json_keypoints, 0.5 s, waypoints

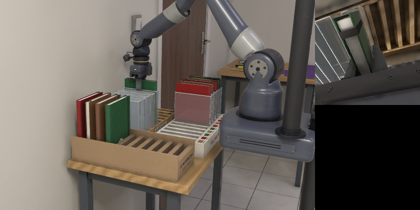R 568 -79 163, 0 0 -100, 0 -100 0, 23. Base. Camera -142 1338 564, 39 -88 -28, -91 -41 2
{"arm": {"points": [568.2, -79.3, 283.4, 568.4, -57.6, 163.4, 568.4, -100.9, 163.4]}, "base": [0.0, 0.0, 0.000]}

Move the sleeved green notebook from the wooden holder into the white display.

{"arm": {"points": [535.1, -79.9, 353.5, 535.5, -59.5, 233.5, 535.5, -100.3, 233.5]}, "base": [0.0, 0.1, 0.000]}
